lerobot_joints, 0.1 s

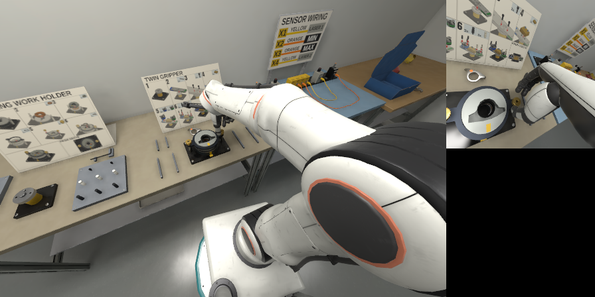R joints -10 -12 127 -47 44 48, 542 19 963, 1 0 -100, 89 -45 1, 40, tips 21 35 176, 33 97 178, 9 97 178, -14 58 93, -30 56 83. Torso joints 418. Base. Camera 14 138 1478, 60 -15 -78, -24 -97 0
{"j1.pos": -9.5, "j2.pos": -11.8, "j3.pos": 127.2, "j4.pos": -46.8, "j5.pos": 44.1, "j6.pos": 48.0, "grip.pos": 30, "thumb_x.pos": 20.9, "thumb_y.pos": 35.3, "thumb_z.pos": 176.2, "index_x.pos": 33.3, "index_y.pos": 96.8, "index_z.pos": 178.4, "middle_x.pos": 8.9, "middle_y.pos": 97.1, "middle_z.pos": 177.5, "ring_x.pos": -13.9, "ring_y.pos": 57.9, "ring_z.pos": 92.8, "little_x.pos": -30.2, "little_y.pos": 56.3, "little_z.pos": 83.5, "t1.pos": 417.9, "forward.pos": 0.0, "left.pos": 0.0, "turn_left.pos": 0.0}

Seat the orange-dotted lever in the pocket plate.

{"j1.pos": -9.5, "j2.pos": -12.1, "j3.pos": 126.0, "j4.pos": -46.0, "j5.pos": 45.6, "j6.pos": 46.2, "grip.pos": 30, "thumb_x.pos": 20.6, "thumb_y.pos": 35.4, "thumb_z.pos": 176.1, "index_x.pos": 33.2, "index_y.pos": 96.7, "index_z.pos": 178.4, "middle_x.pos": 8.9, "middle_y.pos": 97.4, "middle_z.pos": 177.6, "ring_x.pos": -13.9, "ring_y.pos": 56.9, "ring_z.pos": 93.3, "little_x.pos": -30.4, "little_y.pos": 55.4, "little_z.pos": 84.5, "t1.pos": 417.8, "forward.pos": -0.2, "left.pos": 0.1, "turn_left.pos": 0.0}
